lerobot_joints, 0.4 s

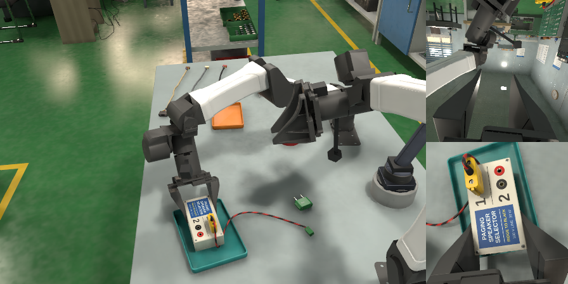R joints 32 66 35 72 57 106, 460 100 33, -20 52 -83, 95 32 -2, 65. L joints 76 -9 119 23 163 34, 288 40 211, 98 4 -20, -1 99 14, 48. Camera 351 730 701, 9 -80 -59, -100 -6 -6
{"right_j1.pos": 31.8, "right_j2.pos": 66.4, "right_j3.pos": 34.6, "right_j4.pos": 71.6, "right_j5.pos": 56.9, "right_j6.pos": 106.0, "right_grip.pos": 86, "left_j1.pos": 75.7, "left_j2.pos": -9.5, "left_j3.pos": 119.4, "left_j4.pos": 23.5, "left_j5.pos": 163.4, "left_j6.pos": 34.3, "left_grip.pos": 64}

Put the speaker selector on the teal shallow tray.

{"right_j1.pos": 31.8, "right_j2.pos": 66.4, "right_j3.pos": 36.6, "right_j4.pos": 68.3, "right_j5.pos": 54.6, "right_j6.pos": 105.3, "right_grip.pos": 73, "left_j1.pos": 75.7, "left_j2.pos": -9.5, "left_j3.pos": 119.4, "left_j4.pos": 23.5, "left_j5.pos": 163.4, "left_j6.pos": 34.3, "left_grip.pos": 64}
